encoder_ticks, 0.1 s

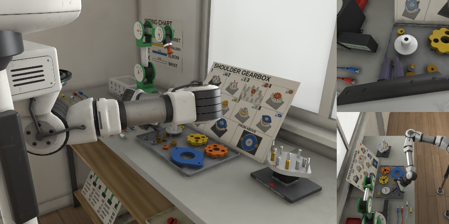R joints 34 93 -104 121 -140 71 89, 764 200 42, 68 13 -72, 20 -98 1, 9. Torso joints 579. Base. Camera -10 -605 538, 67 65 -36, 69 -72 0
2439,3105,865,3423,451,2851,3056,9,579,0,0,2048

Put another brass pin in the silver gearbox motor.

2442,3119,881,3427,472,2855,3048,1,580,0,0,2048
